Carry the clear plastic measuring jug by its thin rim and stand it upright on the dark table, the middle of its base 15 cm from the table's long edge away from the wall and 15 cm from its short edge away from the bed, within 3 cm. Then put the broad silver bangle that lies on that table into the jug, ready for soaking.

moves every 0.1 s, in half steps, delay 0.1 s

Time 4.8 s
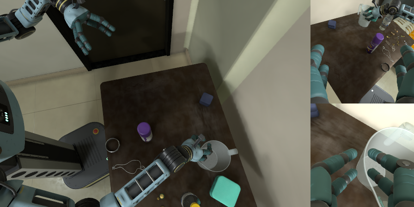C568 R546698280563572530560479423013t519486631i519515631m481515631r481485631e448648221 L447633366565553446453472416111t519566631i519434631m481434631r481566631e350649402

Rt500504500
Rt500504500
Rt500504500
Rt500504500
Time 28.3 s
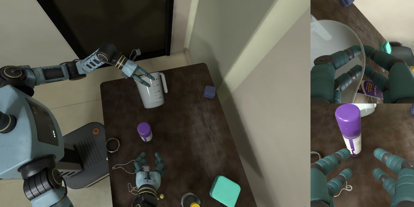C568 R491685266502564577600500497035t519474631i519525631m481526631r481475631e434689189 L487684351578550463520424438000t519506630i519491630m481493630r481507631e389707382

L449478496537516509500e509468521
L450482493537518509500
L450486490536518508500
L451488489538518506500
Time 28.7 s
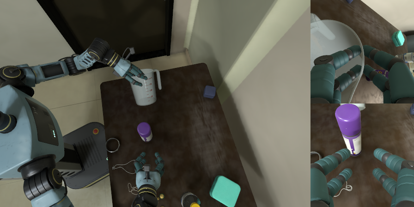C568 R491685266502564577600500497035t519474631i519525631m481526631r481475631e434689189 L479681350572562468517440422000t519506630i519491630m481493630r481507631e390702386

L453490485539520505500
L457494483539520505500
L459498479538522504500
L459502476537520502500
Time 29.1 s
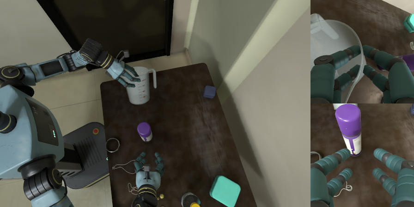C568 R491685266502564577600500497035t519474631i519525631m481526631r481475631e434689189 L472681347567570475509459409000t519505630i519491630m481493630r481507631e390697388

L459506473538522501500
L459506473538522501500
L461510469539522498500
L463512468539522498500e501474514
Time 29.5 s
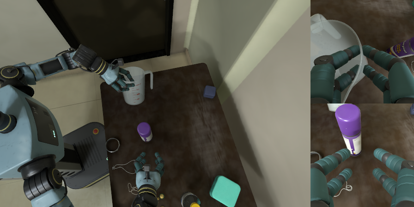C568 R491685266502564577600500497035t519474631i519525631m481526631r481475631e434689189 L466682343564574483497480402000t519505630i519491631m481493630r481507631e391694390

L463518465538524496500e498476514
L465520464538524496500
L465522464536526495500
L466524463537524492500
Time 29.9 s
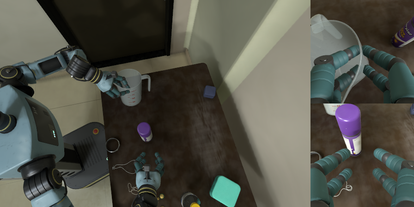C568 R491685266502564577600500497035t519474631i519525631m481526631r481475631e434689189 L461686337565576491484502401000t519505630i519491631m481493630r481507631e391691391

L472522466532522493500e502484506
L475520471527518492500e500476510
L483514481519514495500e499480511
L486510488512510496500e496486511
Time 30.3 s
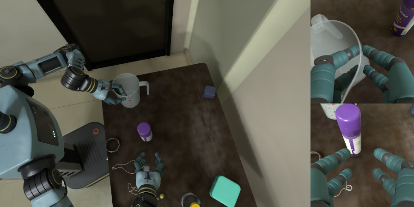C568 R491685266502564577600500497035t519474631i519525631m481526631r481475631e434689189 L457690332567574496473519405000t519505630i519491631m481493630r481507631e391688393

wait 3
Lt500491496i500518491r500482490
L497496500502500499500
hold
L497504500
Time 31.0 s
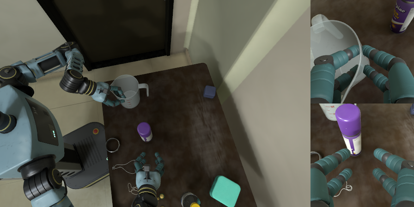C568 R491685266502564577600500497035t519474631i519525631m481526631r481475631e434689189 L456690331567574496471521407000t519505630i519491631m481493630r481508630e390687393

L497518500
L496530501
L496536501
L496534501
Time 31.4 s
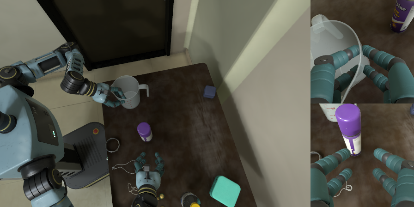C568 R491685266502564577600500497035t519474631i519525631m481526631r481475631e434689189 L456693331568574496471521407000t519505630i519491631m481493630r481508630e390689394

L497528500
L497518500
hold
L497502502
